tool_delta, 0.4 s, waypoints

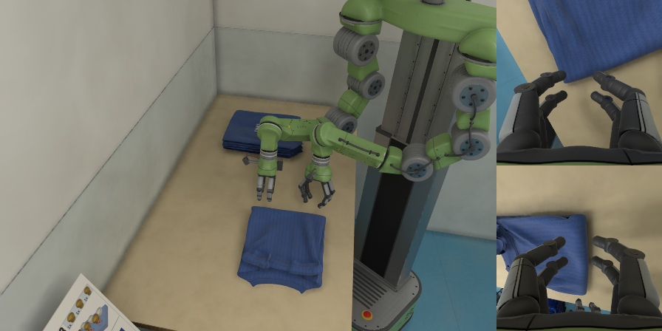R 72 1036 1177, -3 98 -19, 18 19 97, 39, tips 19 -28 146, 18 28 146, -18 28 147, -18 -28 147. L 248 1036 1145, -4 98 -19, -83 7 55, 40, tips 18 28 146, 18 -28 147, -18 -28 147, -18 28 146. Base. Camera 1130, 0 61 79, 100 -1 0

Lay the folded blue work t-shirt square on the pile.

R500499506501500500501t500500500i500500500m500500500r500500500 L500501506501501449501t500500500i500499500m500499500r500500500 B500500500
